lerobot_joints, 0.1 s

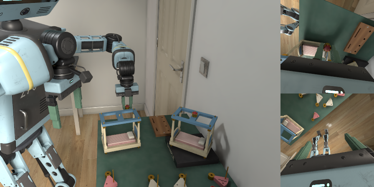R joints 114 49 -80 121 -73 102 -105, 362 -203 1160, 0 -1 -100, 0 -100 1, 110. L joints 97 53 -98 116 -98 81 1, 406 241 956, 0 0 -100, 89 46 0, 24. Torso joints 499. Base. Camera 707 -703 1496, -22 88 -43, 97 24 1
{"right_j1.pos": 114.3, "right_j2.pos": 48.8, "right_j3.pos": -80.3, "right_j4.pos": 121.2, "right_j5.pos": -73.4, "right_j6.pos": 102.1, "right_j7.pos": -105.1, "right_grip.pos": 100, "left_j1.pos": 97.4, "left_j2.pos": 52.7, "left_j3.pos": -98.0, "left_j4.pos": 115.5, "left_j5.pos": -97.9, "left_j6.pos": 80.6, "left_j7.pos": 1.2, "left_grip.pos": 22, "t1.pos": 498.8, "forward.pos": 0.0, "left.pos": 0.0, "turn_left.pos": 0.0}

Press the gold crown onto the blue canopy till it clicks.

{"right_j1.pos": 114.3, "right_j2.pos": 48.8, "right_j3.pos": -80.2, "right_j4.pos": 121.2, "right_j5.pos": -73.4, "right_j6.pos": 102.1, "right_j7.pos": -105.1, "right_grip.pos": 100, "left_j1.pos": 100.0, "left_j2.pos": 47.7, "left_j3.pos": -95.4, "left_j4.pos": 117.8, "left_j5.pos": -94.8, "left_j6.pos": 84.5, "left_j7.pos": 6.9, "left_grip.pos": 13, "t1.pos": 498.8, "forward.pos": -0.1, "left.pos": -0.1, "turn_left.pos": 0.0}
